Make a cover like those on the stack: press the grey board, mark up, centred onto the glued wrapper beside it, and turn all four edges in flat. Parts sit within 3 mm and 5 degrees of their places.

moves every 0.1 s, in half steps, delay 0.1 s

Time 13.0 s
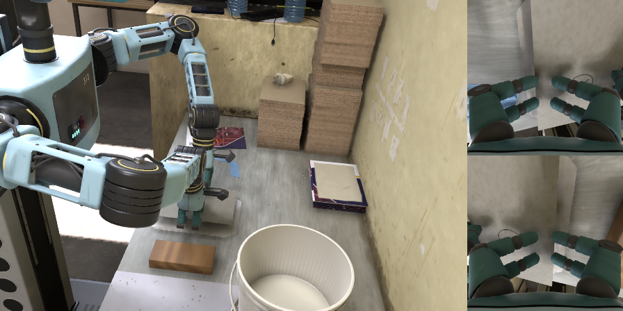C532 R486687459502597524490524403016t519484609i519516609m481516609r481484609e468603378 L489688488497597476490476403016t519516609i519484609m481484609r481515609e467598565

R498538501 L497538492
R498528501 L498528494
R498518501 L497518495
R497510499 L496510498
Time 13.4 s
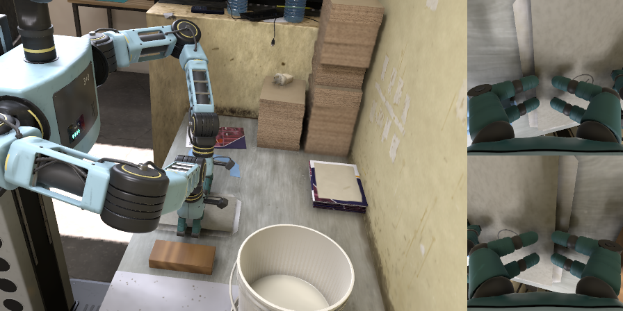C532 R486693458502597524490524403015t519484609i519516609m481516609r481484609e468606378 L489693488497597476490476403015t519516609i519484609m481484609r481515609e468601563

R498504497 L498504501
R497500492493500500500 L498500504507500500500e502506499
R498498489484500501500 L500496507516500499500e508508490
R500494486471500502500i500498499 L508494509529500498500
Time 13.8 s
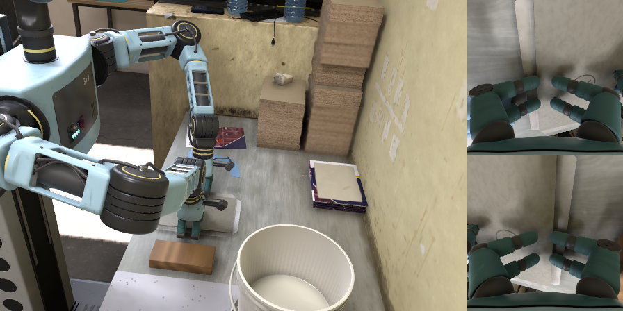C532 R485694458502597523490523403013t519484609i519513608m481513608r481484609e468607378 L489694488497597477490477403013t519516609i519487608m481487608r481515609e468602563

R505492482460500504500 L520492513540500496500m500501500
R514492477453500504500i500502501m500502501 L540492517549500495500i500498502m500498502
R519496474451500505500i500503502m500504502 L553494520549500495500i500496502m500496502
R515496479462500503500i500503502 L546494516537500495500
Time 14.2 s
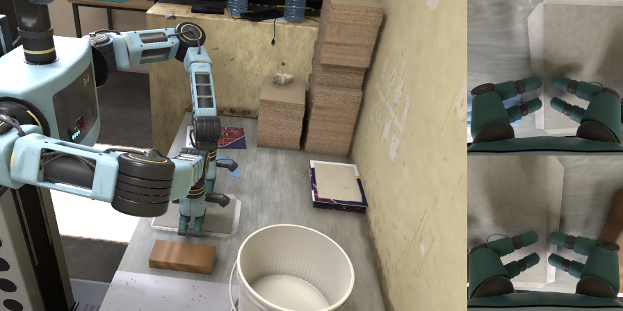C532 R487693455500600503490503401012t519484609i519513607m481512607r481484609e470604385 L492694491499600497490497401012t519516609i519488608m481487608r481515609e472602558

R507498486 L528496510
hold
R498498497i500501500
hold
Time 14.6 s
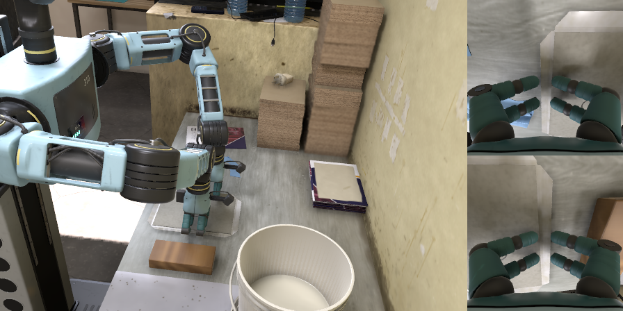C532 R488693452499599490490490401015t519484609i519515609m481515609r481484609e471603392 L497693493501600510490510401015t519516609i519485609m481485609r481515609e476600551

hold
hold
hold
R498500497
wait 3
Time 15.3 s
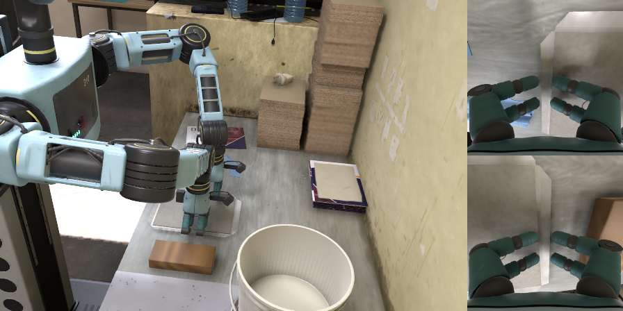C532 R488693452499599489490489401015t519484609i519516609m481515609r481484609e471603392 L497693493501600510490510401015t519516609i519485609m481485609r481515609e477600551

hold
R497508499 L499508498
R496518498 L499518498502502499500
R496520498 L499522498
R498516497 L499518498
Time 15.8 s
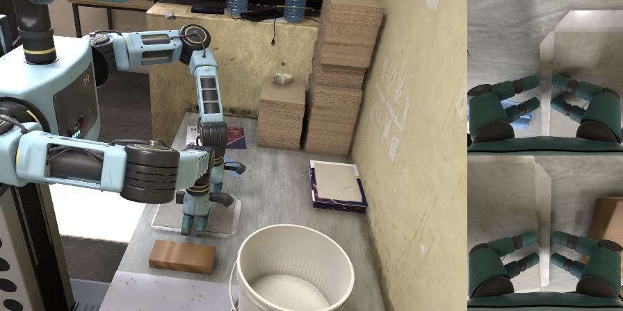C532 R488695452499599489490489401015t519484609i519516609m481515609r481484609e471604392 L497695493501599510490510401015t519515609i519485609m481485609r481515609e477601550

R498512497t500500501
L498510501
Rr500499502 L498498501496500500500r500502503
L499488503489500502500t500503503r500503503
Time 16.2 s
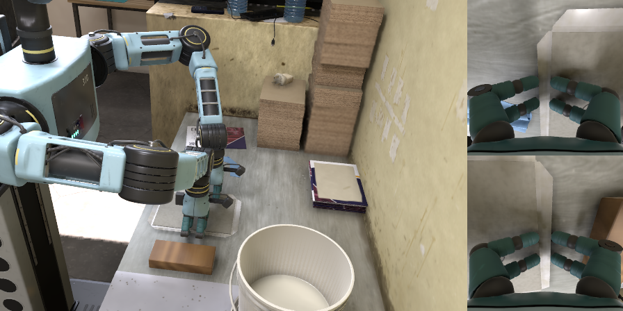C532 R488695452499599490490490401014t519485607i519516609m481515609r481485607e471605392 L497695493502599510489510401013t519514607i519485609m481485609r481514607e477601550

Rt500499503r500498503 L499488503481500503500r500503504
L499492503476500503500t500503503r500503503
Rt500498504r500497504 L498502501478500502500t500500501r500501500
Rt500497504 L498510501482500502500t500499499r500499499
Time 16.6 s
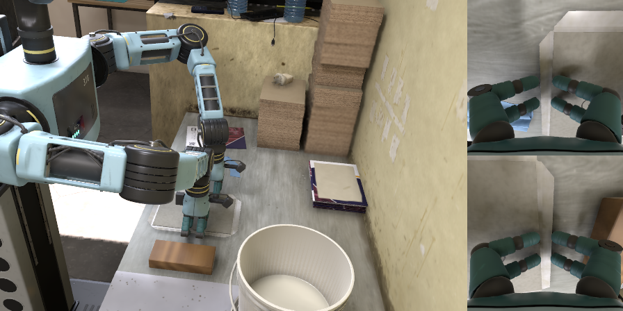C532 R488695452499599490490490401013t519486607i519516609m481515609r481486607e471605392 L497694493500600501489501401016t519517610i519485609m481485609r481517610e475601554

Rr500496504 L498512497487500501500
Rt500496504r500496504 L498506494488500500500e495500508
Rr500496504 L499502491487500501500
Rt500496504 L499500491484500501500
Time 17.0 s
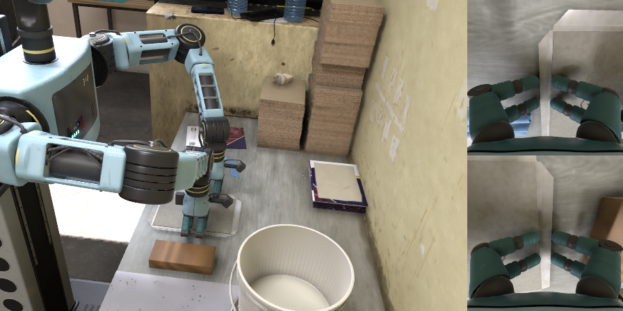C532 R488695452499600490490490401014t519486608i519516609m481515609r481486608e471604392 L497695493499600493489493401014t519515608i519485609m481485609r481515608e473603558

Rr500496505 L500496488481500503500
Rr500495505 L498492489481500503500r500501501
Rt500495504 L498488489484500501500
L497488488488500500500
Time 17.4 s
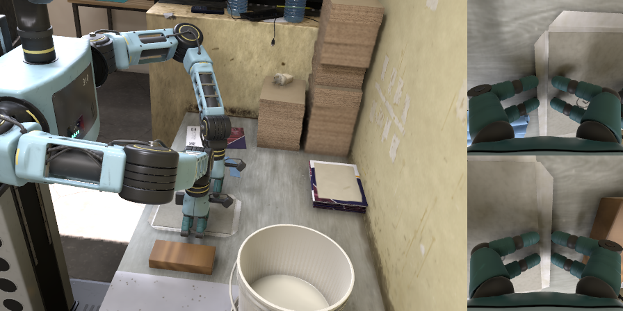C532 R488695452499600490490490401014t519485608i519516609m481515609r481486608e471604392 L497695491498599483489483402016t519516609i519484609m481484609r481515609e471603560

L499488487493500500500
Rt500495505r500494505 L497488485493500500500i500501500m500501500
L497490481489500502500i500502500
L498492478485500503500
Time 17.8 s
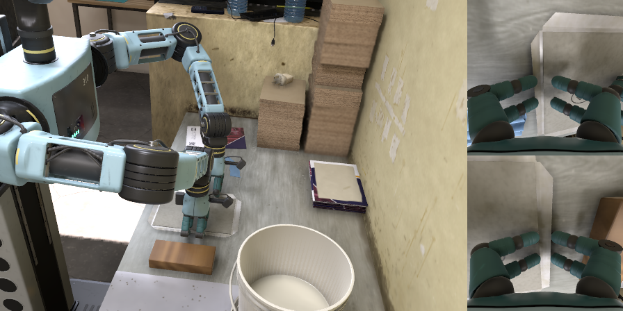C532 R488695452499600490490490401014t519485609i519516609m481515609r481485608e471604392 L497693490498598479489479403017t519516609i519482610m481483610r481516609e469603562

Rr500494505 L497504481481500503500i500503500m500503500
L499514487479500501500m500502500
Rt500494504r500494505 L500518493479500501500
L500518496482500502500m500499500
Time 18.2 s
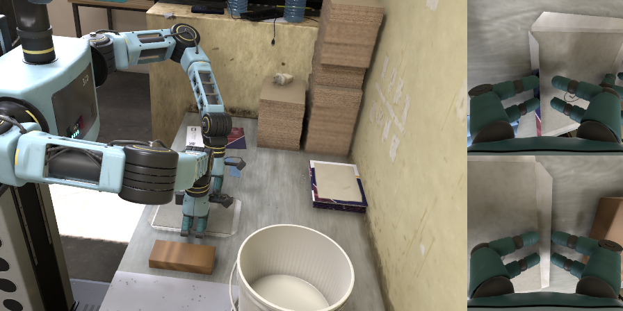C532 R488695452499600490490490401014t519485609i519516609m481515609r481485609e471604392 L496693487497595469489469405014t519516609i519486609m481485609r481516609e468604563

L500514496
Rr500494505 L498512494
L498510489i500497502
L497510485498500501500i500496503m500496503
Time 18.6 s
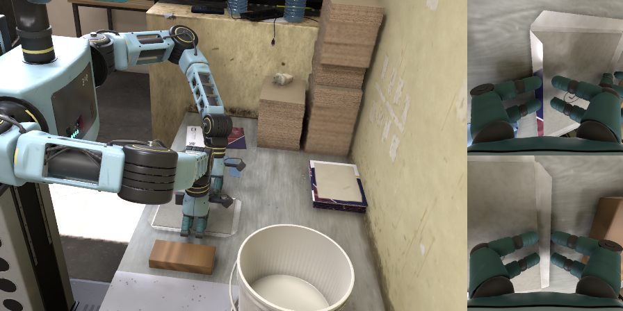C532 R488695452499600490490490401015t519484609i519516609m481515609r481485609e471604392 L496694486496593464490463407012t519516609i519488607m481487606r481516609e467606565

Li500496504m500495504
R499512498500500500500r500493505 L498508489i500495505m500495505
R499502498504500500500 Li500495505m500495506
R500492500512500500500e497490481 Li500494505m500495506
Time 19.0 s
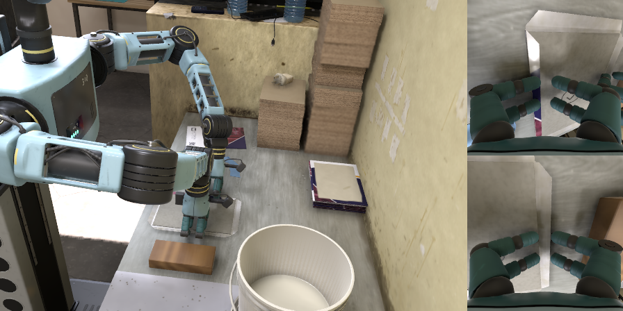C532 R488695452499600491490491401015t519484609i519516609m481515609r481485609e471604392 L496694485496593463490463408013t519516609i519487607m481486606r481516609e467607564

R500492500518500498500t500495504 Li500494506m500495506
R499496498523500499500r500495504 Lm500495506
R500504496522500498500t500499501 Li500494506m500495507
R499512498518500498500t500502498r500499500 Lm500494507
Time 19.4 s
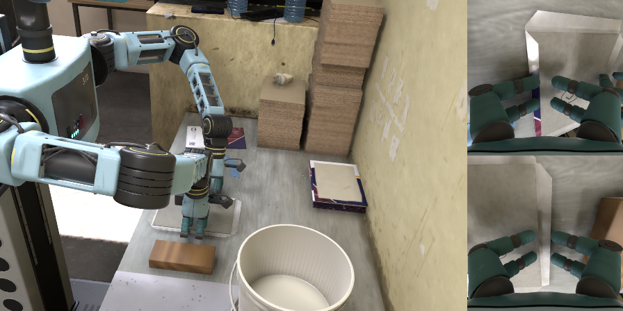C532 R488694452500600500490500401020t519480613i519516609m481515609r481480613e471603388 L496694485496593463490463408013t519516609i519486608m481485607r481516609e467606564

R501512502513500499500t500504497r500501499 Li500493506
R500510504512500500500t500504497r500502499
R500506507513500499500r500502499
R500502507516500499500r500502500 Li500493506m500494506
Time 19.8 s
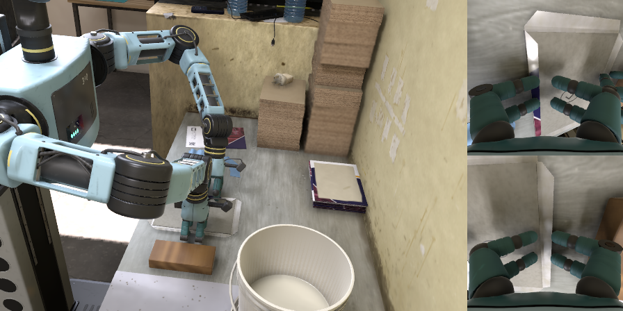C532 R488695453501600508489508401016t519483610i519516609m481515609r481482611e469604384 L496694485496593464490463408014t519516609i519486608m481485608r481516609e467606564

R501498509519500497500r500502500 Lm500493507
R501492509519500497500 Li500492506
R501490509518500498500r500501499
R501488509
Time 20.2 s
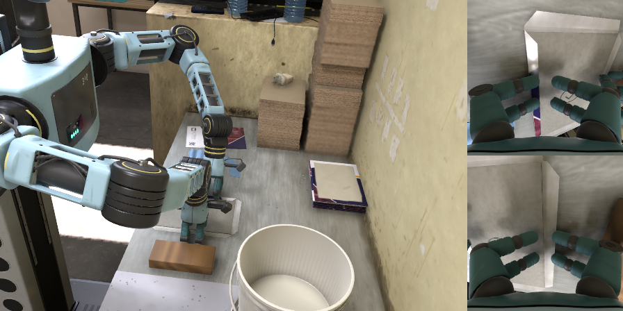C532 R488695454502599517490517402016t519484610i519517609m481517609r481484610e468606380 L496694485496593464490464407014t519516609i519485609m481485609r481516609e467606564

R502488511509500499500m500498500
R501488513507500500500i500498499
R502490518511500498500i500497499m500497499 Lm500493506
R503494519515500497500 Li500492505
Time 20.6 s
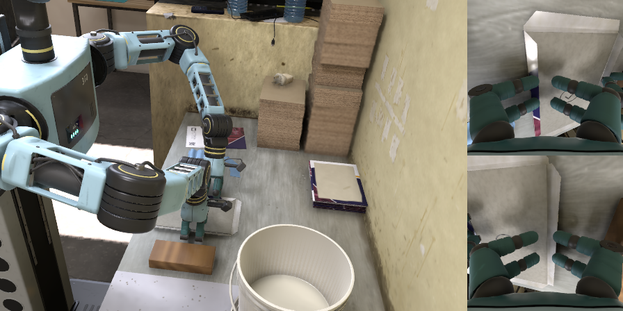C532 R488693455502598522490522403017t519484610i519518610m481518610r481484609e467606378 L496693485496593464490464407015t519516609i519485609m481485609r481516609e467606564

R503504515518500498500i500497499m500497499
R501512509521500499500
R500518504521500499500i500499500
R499518503518500498500i500501500
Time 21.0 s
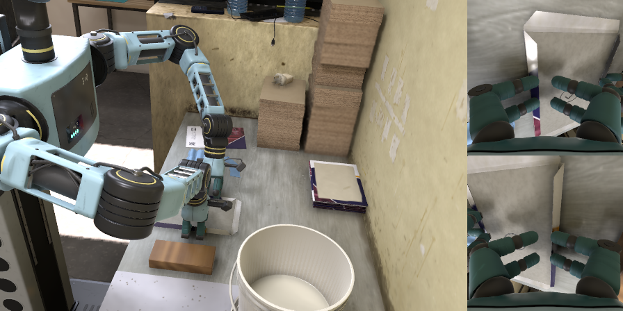C532 R489693458503595530490531405014t519484610i519514608m481514608r481484609e467607376 L496693485496593464490464407015t519516609i519485609m481485609r481516609e467606564

R500516504513500499500i500501501m500500501
R499512506i500502502
R501508509m500502502 L498514497
R500508512i500504503m500503503 L498514494
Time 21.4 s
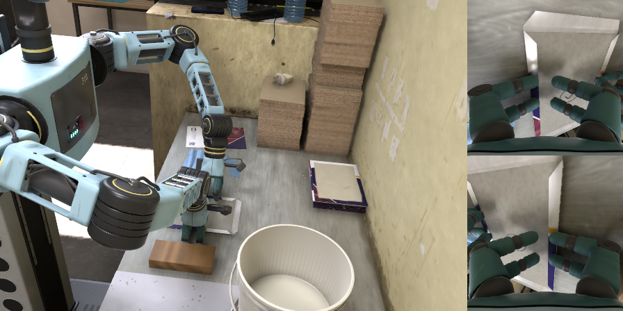C532 R489694459504593537490537408013t519484610i519513607m481512607r481484609e465610373 L496693485496593464490464407015t519516609i519484609m481484609r481516609e467606564

R501506516i500504504m500504504 L497514492
R501506516i500505504 L498514489
R501502513m500505504 L498510489i500493505
R501500509i500505504m500505504 L498508489
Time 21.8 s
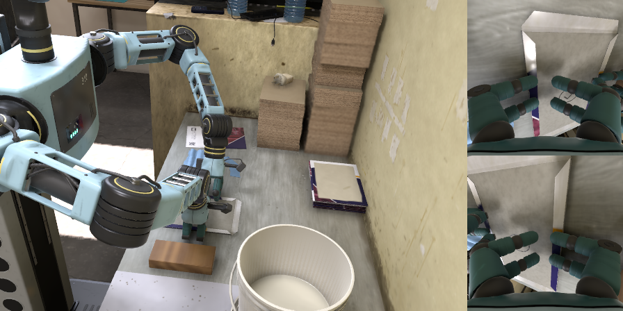C532 R489694461504593537490537408014t519484610i519514607m481513607r481484609e466610374 L496693484496593464490464407017t519516609i519483609m481483609r481516609e468606564

R500494507i500505505m500505504 L497502492i500495505
R500488504 L498496494m500495505
R499480503500500500500 L498488497500500500500i500497504m500496504
R499476498497500499500m500502502 L498480497502500499500i500498503m500498503
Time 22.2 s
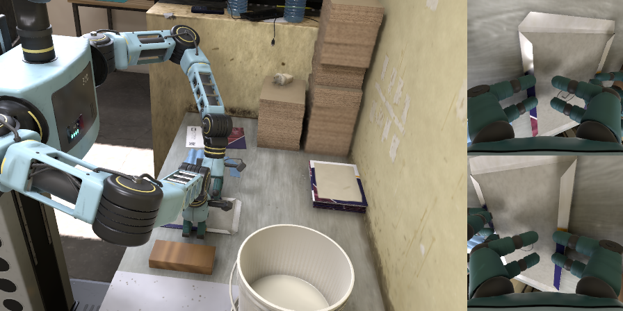C532 R489693462504593537490537408017t519484610i519518611m481517610r481484609e466610375 L496692484496593464490464407019t519516609i519480611m481481612r481516609e468606564

R498478497i500499500m500499499 L497482499i500500502m500499501
Ri500497498m500498498 Li500503499m500502498
Li500505496m500504496
Ri500498498 Lm500504496
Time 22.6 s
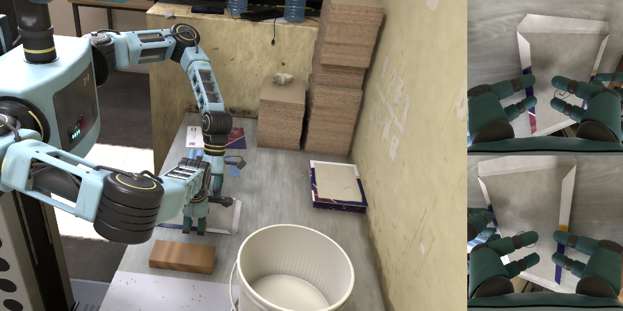C532 R489690461504593536490536407017t519484610i519517611m481517610r481484609e466608375 L496690483496593464490464407019t519516609i519481613m481481613r481516609e467605564

Rm500499499 Li500503497
hold
Lm500501499
hold
hold
L498498497
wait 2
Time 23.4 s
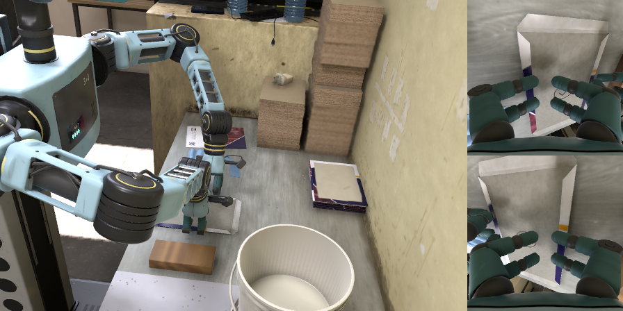C532 R489690461504593536490536407016t519484610i519516609m481516609r481484609e466608375 L496690483496593464490464407015t519516609i519484609m481484609r481516609e467604564

hold
hold
R486496497496514505500 L505496504505486504500
R474494493492530510500 L514494507510470508500
R453490490486554519500e505480508 L529490512516444514500
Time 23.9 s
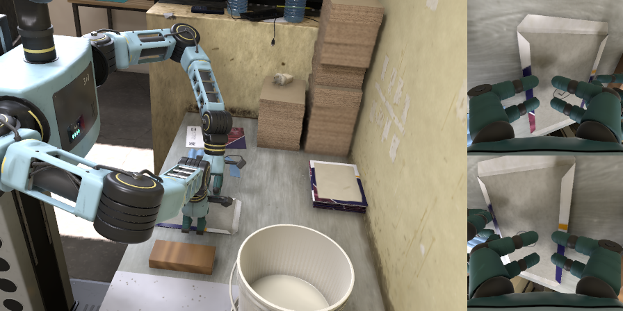C532 R488690461504594535487535407016t519484610i519516609m481516609r481484609e466607375 L497690484497594465493465407015t519516609i519484609m481484609r481516609e468604564

R436488489480576525500 L543486511524424518500
R415486497473600532500 L558486498531398525500e545480440
R400488512467620538500 L570488479538380530500e561482406
R398492534465634542500 L569496456542366532500e573486373
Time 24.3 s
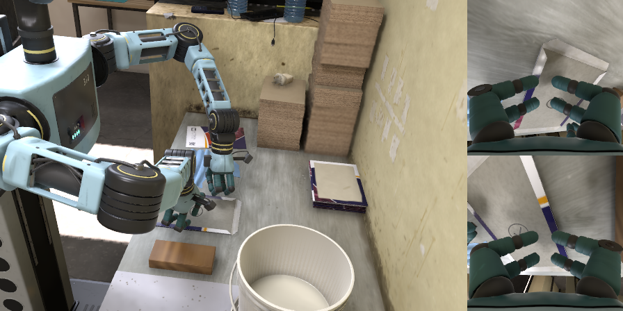C532 R479688460503597524448522418016t519484610i519516609m481516609r481484609e467605376 L503688485498597476534478409015t519516609i519484609m481484609r481516609e470603561

R405500556463638543500 L562502437545362533500
R421506570467630540500 L546506428540370529500
R440508574469614537500 L533506429535386525500
R457508566476592530500 L520506442529408519500
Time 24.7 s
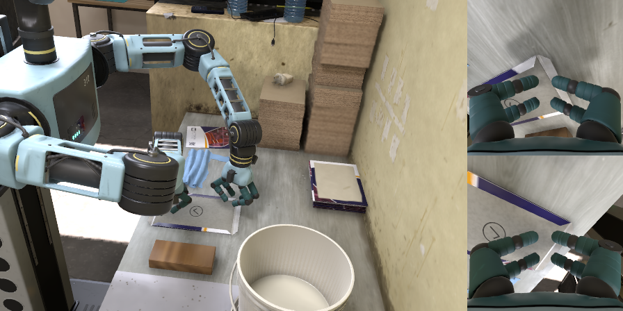C532 R465688468492599507405494471016t519484610i519516609m481516609r481484609e471607390 L513689477490599495587506451015t519516609i519484609m481484609r481516609e481601541

R471508552481570522500 L513506454521430515500
R483504532490544514500 L507504470513456509500
hold
L500500493503492501500
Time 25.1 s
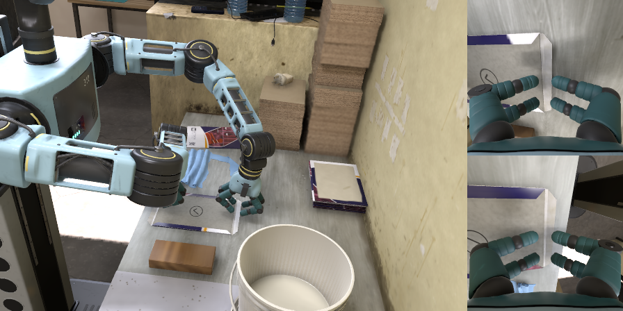C532 R461689475481598502402481508016t519484610i519516609m481516609r481484609e471612401 L515690470483598501598517487015t519516609i519484609m481484609r481516609e484604527

hold
R498500501 L497500499
hold
R498502501
R497516499 L497506499
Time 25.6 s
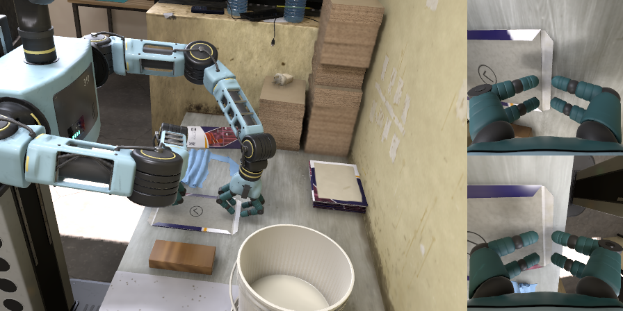C532 R461689476481598502402481510016t519484610i519516609m481516609r481484609e471612402 L515690470483598502598518489015t519516609i519484609m481484609r481516609e484605526

R499530498 L497514499
R499538498 L497522499
R499536498499500498500 L497526499
R499526498 L497524499
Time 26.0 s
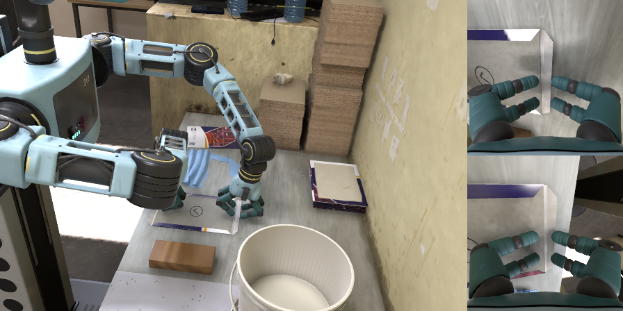C532 R461694476481598502402481510016t519484610i519516609m481516609r481484609e471614402 L515692470482598502598518489015t519516609i519484609m481484609r481516609e484606525

L497522499
Rt500499501 L496514500502500503500
L494506502502500506500
Rr500498503 L491502501
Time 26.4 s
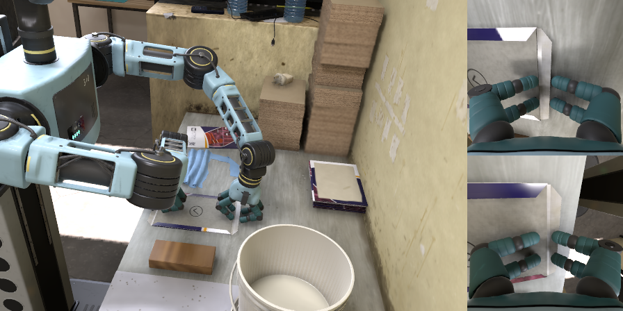C532 R461695476482598502402482510014t519486607i519516609m481516609r481486607e471615403 L515695470482598502598518489015t519515609i519484609m481484609r481515609e484608524

Rt500498503 L487500501500500504500
Rt500497504r500497504 L487496501
L487492501
Rt500496504r500496504 L487490501t500500501
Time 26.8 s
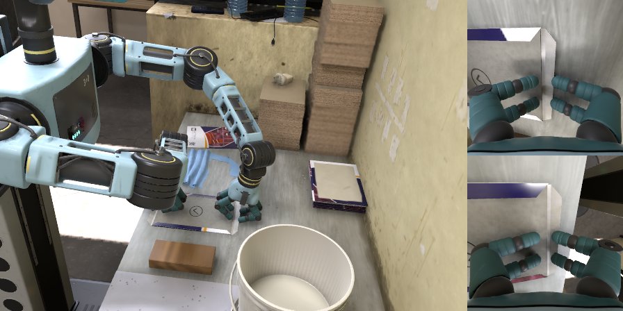C532 R461695476482598502402482510013t519486607i519516609m481516609r481486607e471615403 L514695470480598502597520489016t519516609i519484609m481484609r481516609e484608524

Rr500496505 L487488501
Rt500495505r500495505 L487488501499500503500
L484488501500500504500
L479490501502500511500t500498499r500498499
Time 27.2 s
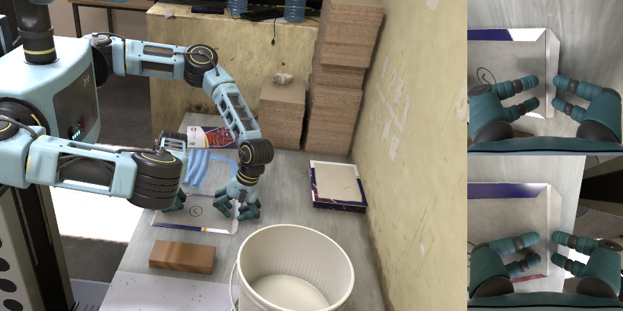C532 R461695476482598502402482510014t519486608i519516609m481516609r481486608e471615403 L512693470479598502597521489017t519517610i519484609m481484609r481518610e484607526

Rt500494505r500494505 L477492501503500515500
Rr500494506 L479504501503500519500t500497498r500497498
R496510498t500494505 L484514501502500522500t500498499r500497499
Rt500494505r500494506 L491518501501500521500
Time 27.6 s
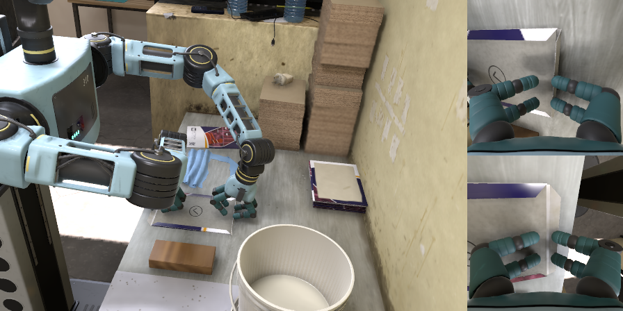C532 R461695476482598502402482510014t519485608i519516609m481516609r481485608e471615403 L509692470472596503595528490015t519515609i519484609m481484609r481515609e484607525

L494518502502500518500t500499500r500499500
Rt500494505r500493505 L494514502501500513500
L493510500t500501501
Rt500494505 L488510500t500502502r500503502
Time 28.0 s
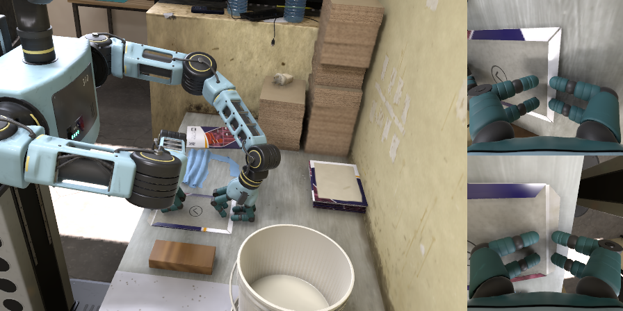C532 R461695476482598502402482510015t519485609i519516609m481516609r481485609e471615403 L509694470464593504593536490012t519513607i519484609m481484609r481512607e483611521

L485508503t500503503r500504503
Rr500493505 L487508501t500504504r500504504
R499510498500500500500 Lr500505505
R499498498499500491500t500493505 Lt500505504
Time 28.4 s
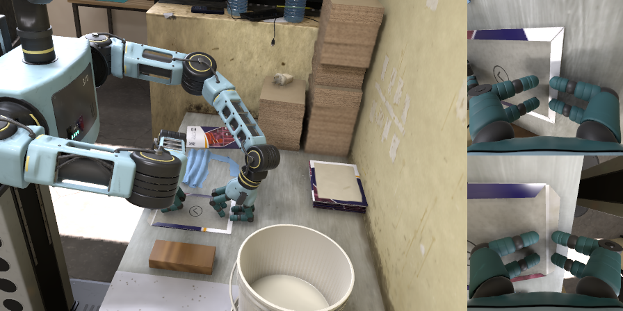C532 R461695476482598502402482510015t519485609i519516609m481516609r481485609e471615403 L508694470463593504592537490013t519513607i519484609m481484609r481513607e483611522

R499486498499500479500 Lr500505505
R494484499497500466500t500494504 Lt500505505
R490486499496500457500 Lt500506505r500506506
R484492501496500453500t500501499r500502498
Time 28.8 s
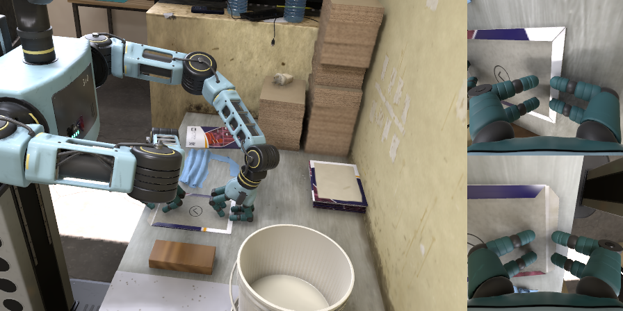C532 R461693476493600501401493510021t519479613i519516609m481516609r481479613e471612404 L507694470463593504592537490013t519513607i519484609m481484609r481514607e483611522

R484498501495500456500t500505496r500505496e498470549 Lr500507506
R489506502497500466500t500505496r500505496e497482540 Lt500507505r500507506
R494512502e497494528 Lt500507505r500507506
R497516499r500502499e498500516 Lr500507506
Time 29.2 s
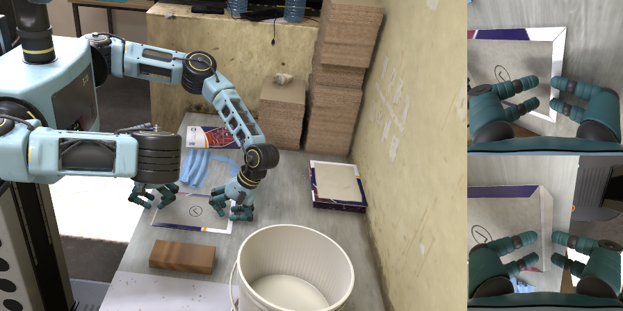C532 R459693476515599498402515510016t519483610i519516609m481516609r481483610e471607410 L507694470464593504593537490014t518514608i519484609m481484609r481514608e483611522

R499518498 Lt500507505r500507506
R503512498500500496500 Lr500508506
R506506498498500494500 Lt500508505
R509502499498500494500
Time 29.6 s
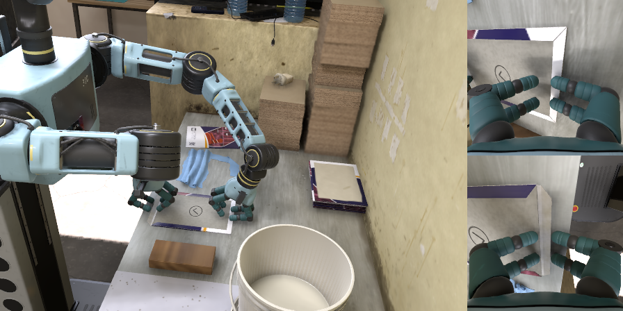C532 R459695476518598498402518510015t519484609i519516609m481516609r481484609e471608412 L507694470464593504593536490014t518515608i519484609m481484609r481515608e483611522

R511500498 Lr500508506
R511496498 Lt502508506
R511494498
R512490497 Lr500508506
